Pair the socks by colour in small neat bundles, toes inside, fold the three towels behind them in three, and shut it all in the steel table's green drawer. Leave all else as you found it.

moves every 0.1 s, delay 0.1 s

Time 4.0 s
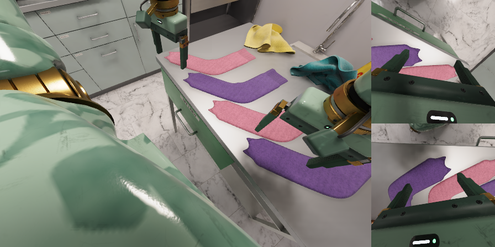C562 R555569271500600499428500570110e608521223 L488568350500600501428500570110e420494331 E544562

hold
E490496
E466487
E432474
E399462
E379454
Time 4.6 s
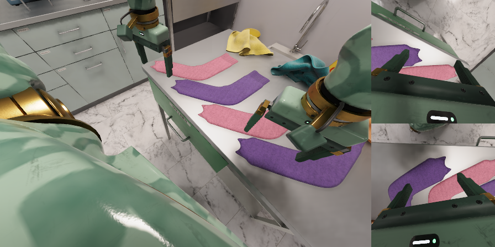C558 R548570279500600499418501557110e608522239 L469569345500600501418500557110e406495316 E535558

E375453
L500499499 E390458
E421470
R500499499
L500500500
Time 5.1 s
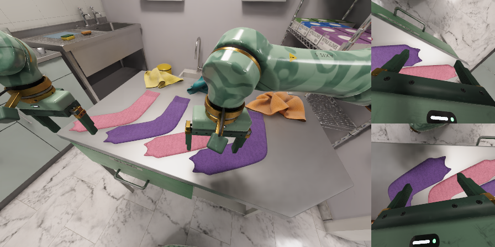C546 R516574295500600499400501505110e587526293 L414573309500600501400500505110e375500250 E502546

hold
hold
hold
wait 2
E492502
E468508
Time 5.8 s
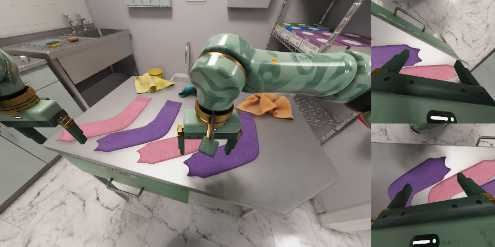C545 R513574295501600499400501500110e585526297 L410574305500600501400500501110e374500245 E500545

E435516
E404524
E384529
E383529
E400525
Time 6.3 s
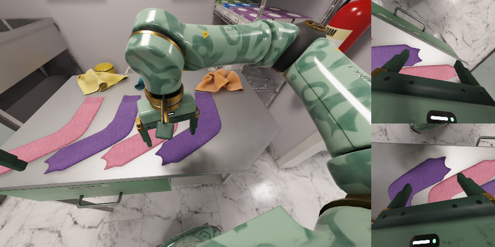C551 R486572297501600500408501462110e552524326 L388571266499600500408500462110e378498196 E477551

E433517
hold
hold
hold
hold
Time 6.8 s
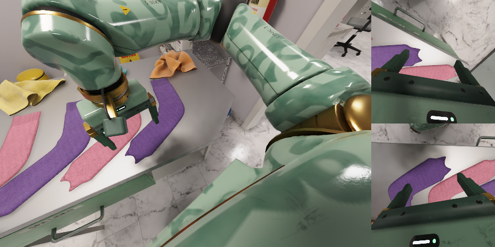C555 R468571291501600500423501436110e522523338 L382570233499600500423500437110e393496164 E460555

hold
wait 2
B501504500
B505514500
B509526500
B513537500
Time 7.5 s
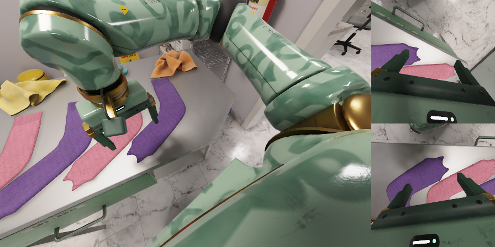C555 R467571291500600500423500436110e522523338 L382570233499600500423499436110e394496164 E460555

B515547500
B518554500
B520559500
B521563501
B521564501
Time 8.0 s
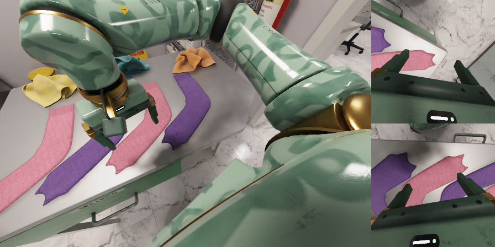C555 R467571291501600500423500436110e525523339 L382570233499600500423500436110e397496165 E460555

B521562500
B520558500
B518552500
B515544500
B511534500
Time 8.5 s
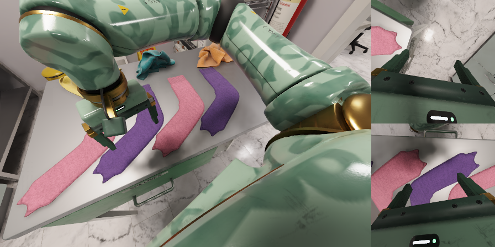C555 R468571291501600500423501436110e524523339 L382570233500600500423500436110e396496164 E460555

B507523500
B504511500
hold
hold
R501500500
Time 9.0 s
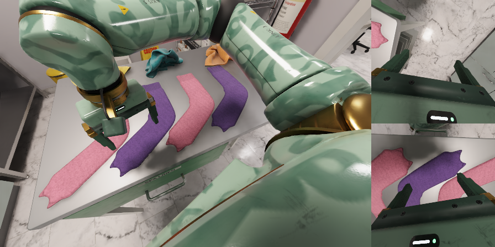C555 R467571291501600500423501436110e521523338 L382570233499600500423500436110e393496163 E460555

hold
hold
hold
hold
E514497
E541492
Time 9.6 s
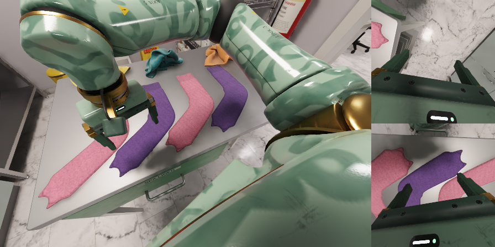C555 R467571291501600500423501436110e522523338 L382570233499600500423500436110e393496163 E460555

E573487
E594483
E594483
E573487
hold
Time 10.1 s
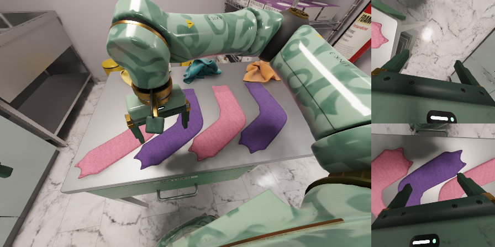C552 R489572297501600500406501465110e556524324 L389571271500600501406500466110e377498202 E479551

hold
hold
hold
hold
hold
hold
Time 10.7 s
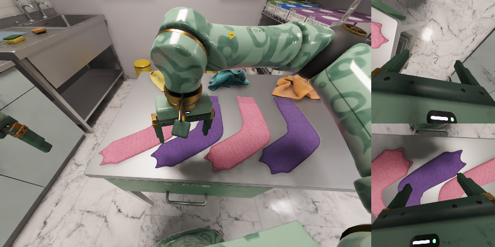C550 R499573298501600500402501480110e569525314 L397572286500600501402500480110e374498220 E488550

R507500505500505500497
R515500511500510500493
R524500517500515500500
R528499520500518500495
R529499522500519500500
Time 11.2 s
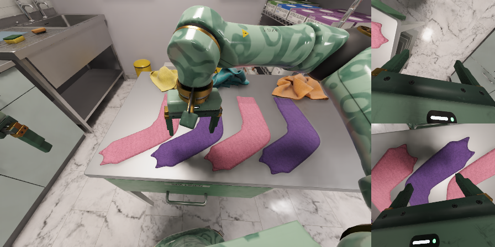C550 R506573303500600499400500496098e575525313 L397572286500600501402500480110e374498220 E488550

R529500522500519500496
R529500522501519500500
R528500522501520500495
R527500522500520500500
R527501521500519500496
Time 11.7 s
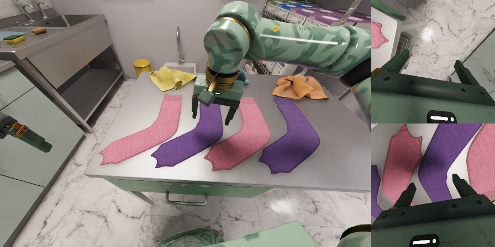C550 R521573315500600500405500531089e591527308 L397572286500600501402500480110e374498220 E488550

R527501521500519499500
R527500522500519499495
R526500522501519500500
R526501521501520500496
R526501521500520500500
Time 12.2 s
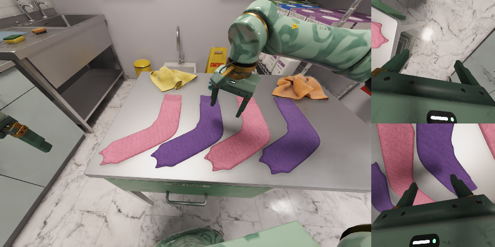C550 R535573326500600500421500562076e602528303 L397572286500600501402500480110e374498220 E488550

R525502521500519500496
R525503521501519500500
R525504521501519499496
R524505521500519499500
R523506521500519500496
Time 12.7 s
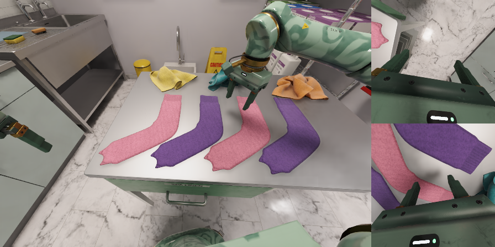C550 R548575337500600500447500585068e608530299 L397572286500600501402500480110e374498220 E488550

R523507521500519500500
R524508521501519500496
R523509521501520500500
R522509521501519500497
R520509519500518500500
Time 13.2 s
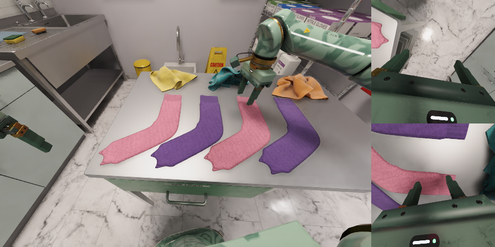C550 R560580349500600500481500598057e610532297 L397572286500600501402500480110e374498220 E488550

R519509517500516500500
R515506514501513499500
R511504510501509499500
R505502505500505500500
R502501501500502500497
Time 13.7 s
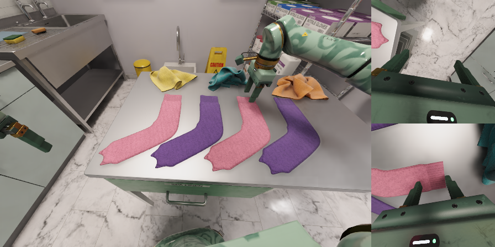C550 R568583356500600500504500600057e610534297 L397572286500600501402500480110e374498220 E488550

R500500499500500500497
R500499499
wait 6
R500499499
hold
hold
R500499500
hold
L499499499
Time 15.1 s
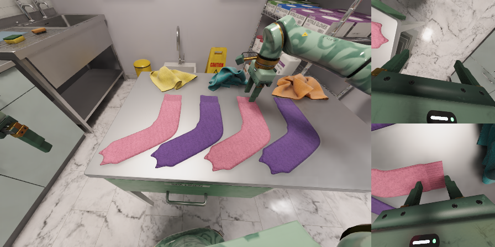C550 R568583356500600500504500600054e610535297 L397572286500600501402500480110e374498220 E488550

L498499498
L496498496501501499500
L494498494502502497500e496506487
L492498493502503496500e495508484
L491498492503504496500e494512482
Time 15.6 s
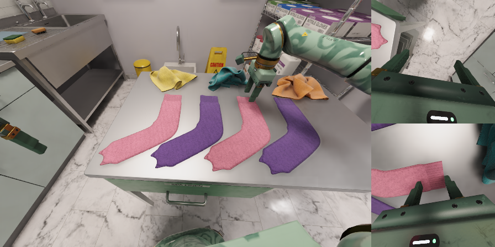C550 R568583356500600500504500600054e610534297 L394571284502600502402503482110e373500217 E488550

L491498491503505495500e492516480
L493499490504507494500e492519479
L495501491505509493500e492523479
L499504492505511492500e491528481
L503505494506514491500e491532484
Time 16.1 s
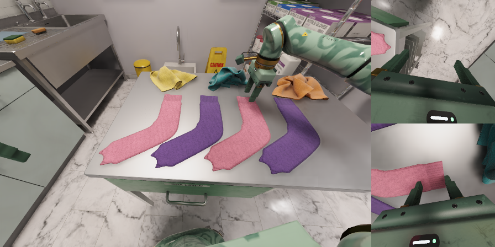C550 R568583356500600500504500600054e610534298 L391571280514599509401514495110e369509206 E488550

L508506496508516491500e492535488
Re500504500 L514507500509519491500e493538494
L519507504510523490500e493542500
L525506508511526490500e493542509
L532503512512529492500
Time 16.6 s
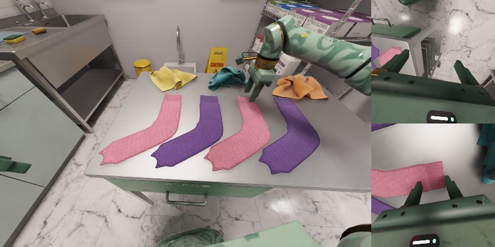C550 R568584356500600500505500600054e610535297 L397575280535592515410529532110e364528201 E488550

L537501514513532493500e497536527
L540498515514534494500e499531532
L543493516515536496500e501524538
L546490515516537498500e504517545
L546487514517539501500e506509548
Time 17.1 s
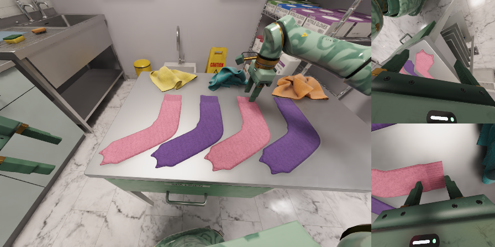C550 R568583356500600500504500600054e610536298 L418574288552585509450522584110e364546215 E488550

L544487511516539503500e508501549
L542485508516539505500e511492549
L539485505515538507500e513485546
R500499499 L535485503515537509500e515478543
L530487502513535510500e517473540
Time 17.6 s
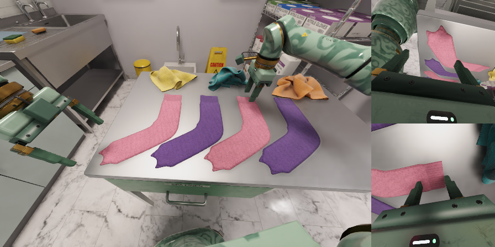C550 R568583356500600500504500600054e610535298 L440567293546589497517494598110e369545241 E488550

L525488501512533512500e518470535
L520489500510530513500e519467530
L516490498509527513500e519469525
L512492499508524512500e518470519
L508493499506521512500e517471515
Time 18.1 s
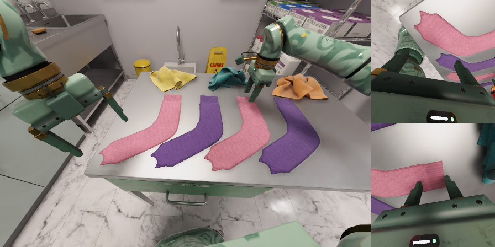C550 R568584356500600500504500600054e610535298 L451562293522597495569488571110e378529259 E488550

L506493499505518511500e516472511
L504495499504514510500e513478508
L502495500503511508500e511481505
L501497500502508506500e510485504
L500497500502505504500
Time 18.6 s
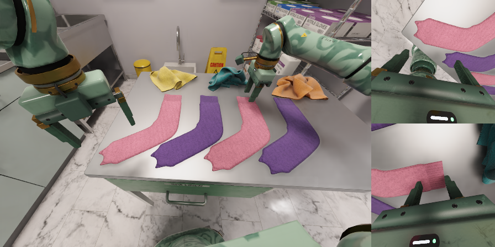C550 R568584356500600500504500600054e610536298 L453559293503600499587498549110e386517264 E488550

L500498500501503502500
L500499499
L500500499500500500500
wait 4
L500499499
hold
hold
hold
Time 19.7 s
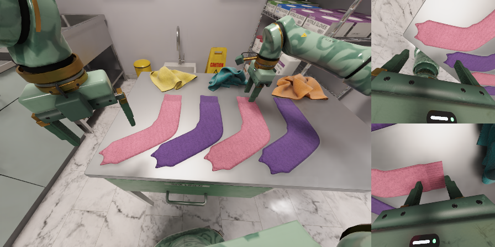C550 R568584356500600500504500600054e610535298 L453559293500600500589500546110e387514265 E488550

L513500499500500500495
L528500499500500500487
L541502500
L548504500500500500491
L550506499
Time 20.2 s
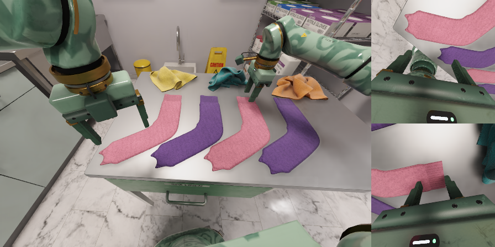C550 R568584356500600500504500600054e610535298 L466560293500600500589500546088e395512271 E488550

L550508499501500500492
L549510499
L548511499500500499492
L547512499500500499500
L546514499500500499492
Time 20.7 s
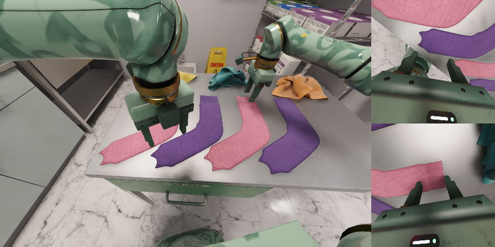C550 R568584356500600500504500600054e610535298 L491565293499600499589501546072e417511283 E488550

L545515498
L544516498501499500494
L543517498
L542519498
L537522498
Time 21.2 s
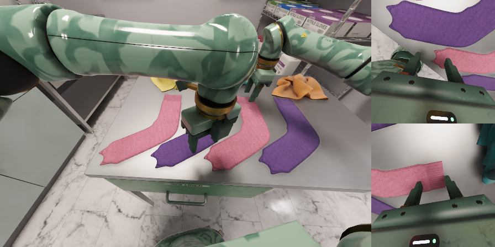C550 R568584356500600500504500600054e609535298 L514573292499600500589501546058e440515288 E488550

L532524498500500499497
L525521498
L519516499
L510509499
hold
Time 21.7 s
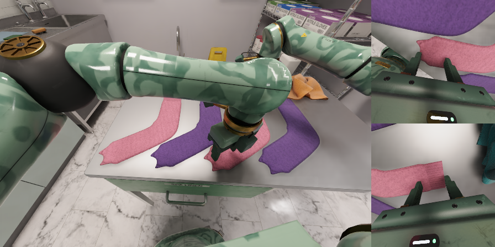C550 R568584356500600500504500600054e609535298 L528584291499600499589501546055e456522288 E488550

hold
hold
R500504499 L500504500
R500510499 L500509500501501499500
R500512500501501500500 L500511500
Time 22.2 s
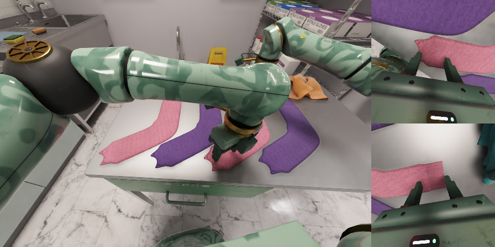C550 R568585356500600500504500600054e610536298 L528585291500600500589500546055e456524289 E488550

R501511500 L500510499
L500506499
R500502499
hold
hold
L500500500
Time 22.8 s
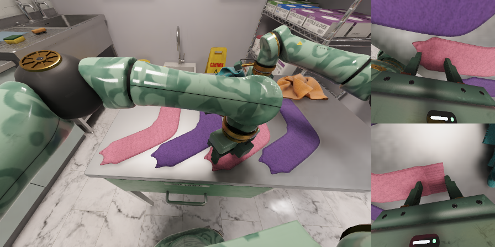C550 R568589356500600500505500600054e610538297 L528589291500600501589499545055e456526289 E488550

R500500499 L500501500
R500502499
R500503500 L500502499
R500503500 L500502499
R500502499 L500502499
R500502499 L500502500
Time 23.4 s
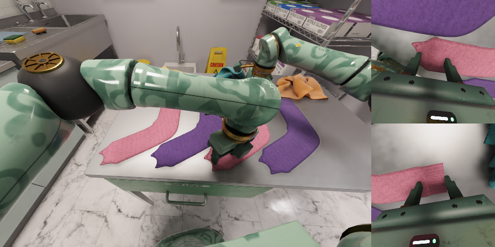C550 R568590356500600500505500600054e610539297 L528590291500600500589500545055e456527289 E488550

R500502499 L500502500
R500503500 L500502500
R500503500
R500503500 L500502500
hold
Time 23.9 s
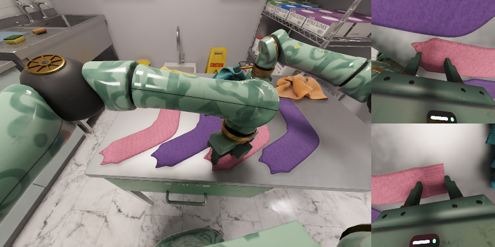C550 R568591357500600500505500600054e610539297 L528590292500600501589499545055e456528289 E488550

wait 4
R500502499500500500494 L500502500500500500493
R500502498 L501502500
R500503497500500500490 L502502501500500500490
R500502497 L503502501
R500502497500500500493 L503502501500500500492
